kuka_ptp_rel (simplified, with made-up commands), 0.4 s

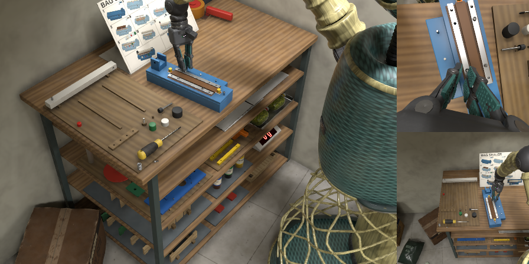R joints 143 12 -24 107 21 -49 22, 626 -450 88, -12 27 -96, 91 42 0, 15. Torso joints 578. Base. Camera 601 1131 1276, -1 -71 -70, -100 1 0

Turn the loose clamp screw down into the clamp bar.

PTP_REL {A1 0.25, A2 -0.41, A3 5.43, A4 -0.80, A5 -16.54, A6 0.99, A7 -21.64}
